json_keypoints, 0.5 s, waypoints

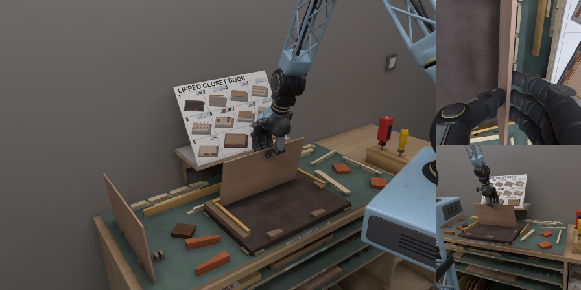R 656 -125 1085, 34 -9 -94, 91 -24 35, 0, tips 0 -15 175, 30 8 178, 0 9 177, -30 8 178. Base. Camera -25 807 1610, 64 -65 -40, -72 -69 -5
{"arm": {"points": [615.2, -114.3, 1197.4, 646.9, -122.4, 1081.5, 665.0, -127.1, 1088.5], "thumb": [0.0, -14.5, 175.2], "index": [30.3, 8.3, 178.1], "middle": [0.0, 8.6, 176.9], "ring": [-30.3, 8.0, 177.8]}, "base": [0.0, 0.0, 0.000]}

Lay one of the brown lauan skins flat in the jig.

{"arm": {"points": [547.5, -96.0, 1160.0, 594.2, -108.3, 1049.6, 612.3, -113.0, 1059.9], "thumb": [0.0, -15.6, 175.2], "index": [30.3, 9.3, 178.2], "middle": [0.0, 9.7, 177.0], "ring": [-30.3, 9.1, 177.8]}, "base": [0.1, 0.0, 0.000]}
